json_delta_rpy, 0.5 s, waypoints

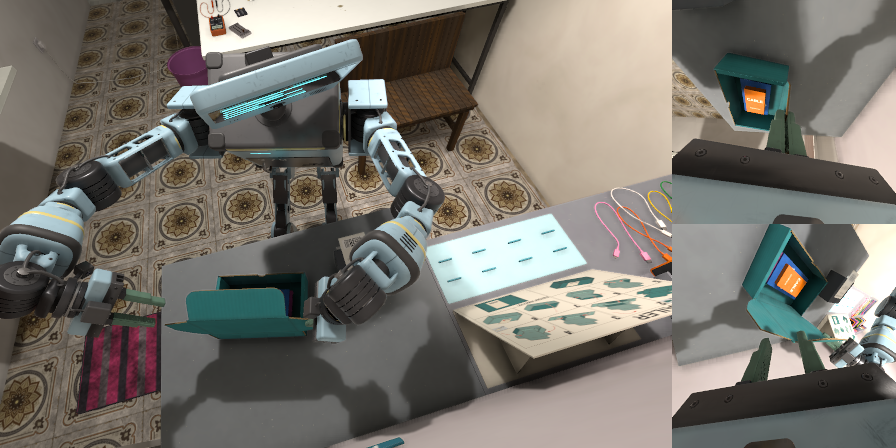R 640 -202 236, -1 69 -72, -76 47 46, 36. L 643 115 186, 0 -45 -89, 100 1 0, 2. Base. Camera 788 196 862, -49 -4 -87, -2 100 -4

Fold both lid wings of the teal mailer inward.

{"right": {"position": {"x": 7.6, "y": 7.3, "z": -23.2}, "rotation": {"roll": -21.0, "pitch": -16.7, "yaw": 37.6}, "grip": 0.24}, "left": {"rotation": {"roll": -0.1, "pitch": 0.0, "yaw": 0.0}, "grip": 0.00}, "base": {"forward": 0.0, "left": -0.2, "turn_left": 0.0}}
